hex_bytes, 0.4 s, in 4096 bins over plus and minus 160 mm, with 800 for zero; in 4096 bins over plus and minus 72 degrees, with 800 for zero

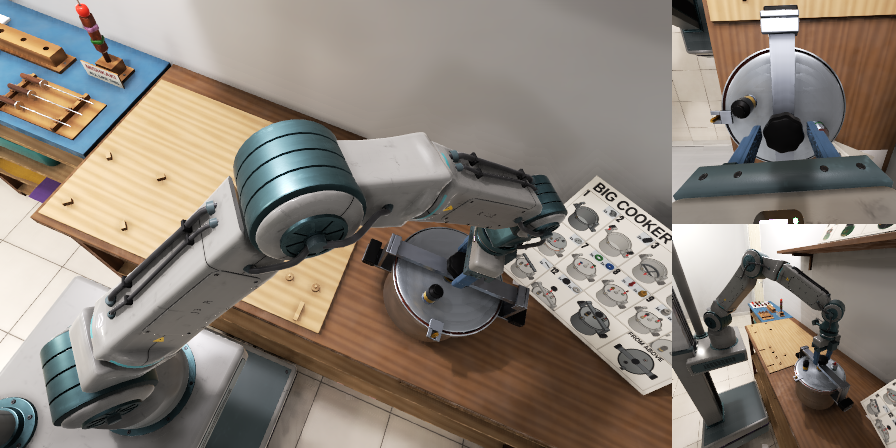R 312 630 251, -1 100 -1, 31 1 95, 64. Base. Camera 1626, 10 88 46, 99 -11 0

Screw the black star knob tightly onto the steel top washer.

8068028037F97F977D9DD800800800
